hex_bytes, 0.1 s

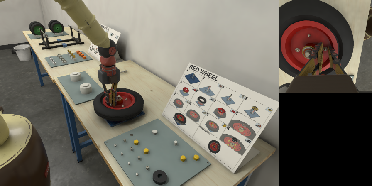R -131 547 815, 0 100 0, -83 0 -56, 15. Base. Camera 612, 1 52 86, 100 -3 0

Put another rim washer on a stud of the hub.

800800800800800800CD5800800800
